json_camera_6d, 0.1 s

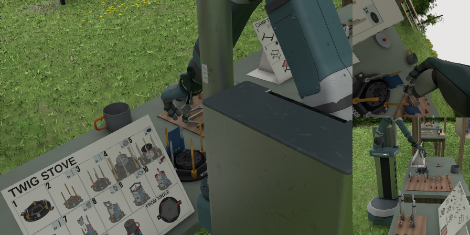R 11 -2 1173, 21 67 71, -78 -32 53, 14, tips 15 32 124, 21 61 125, 4 61 125. Base. Camera 737, -10 -87 -49
{"arm": {"position": [0.011, -0.002, 1.173], "rotation": [-0.585, 0.670, -0.458, -0.783, -0.318, 0.535], "gripper": 0.014, "thumb": [0.015, 0.032, 0.124], "index": [0.021, 0.061, 0.125], "middle": [0.004, 0.061, 0.125]}, "base": [0.000, 0.000, 0.000]}

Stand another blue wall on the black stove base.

{"arm": {"position": [0.033, 0.013, 1.151], "rotation": [-0.513, 0.745, -0.426, -0.830, -0.305, 0.467], "gripper": 0.015, "thumb": [0.015, 0.032, 0.124], "index": [0.021, 0.061, 0.125], "middle": [0.004, 0.061, 0.125]}, "base": [0.000, 0.000, -0.001]}
